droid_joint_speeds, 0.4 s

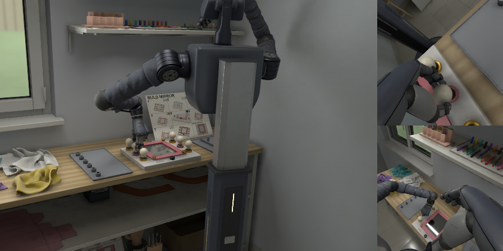R joints 104 28 -33 113 -68 97 -109, 288 -28 1459, -33 38 -87, 76 65 0, 96, tips 15 -12 123, 21 106 124, 4 106 125, -13 107 122, -28 104 102. L joints 39 49 -61 92 76 -93 -131, 415 291 842, 24 4 -97, 95 20 25, 30, tips 15 -24 124, 24 -69 125, 6 -69 125, -10 -42 56, -22 -42 51. Torso joints 800. Base. Camera -1414 618 1503, 91 -30 -28, -30 -95 5

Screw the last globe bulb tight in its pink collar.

[0.00, 0.00, 0.00, 0.00, 0.00, 0.00, 0.00, 0.00, 0.000, 0.000, 0.000, 0.000, 0.000, 0.000, 0.000, 0.000, 0.000, 0.000, 0.000, 0.000, 0.000, 0.000, 0.000, 0.12, -0.03, -0.22, 0.09, -0.25, -0.17, -0.84, 0.69, -0.005, 0.061, 0.017, 0.004, -0.036, 0.008, 0.002, -0.028, 0.009, 0.000, 0.000, 0.000, 0.000, 0.000, 0.000, 0.000, 0.000, 0.000, 0.000]
